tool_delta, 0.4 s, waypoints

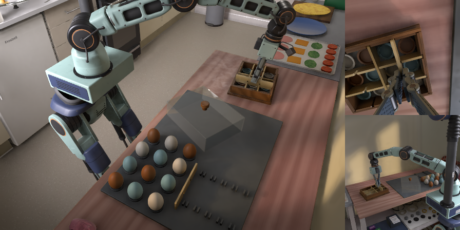R 345 651 948, -13 99 5, -40 -1 -92, 4. Base. Camera 720, 0 67 74, 100 0 0

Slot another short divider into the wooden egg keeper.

R502499522500500500496 B500500500
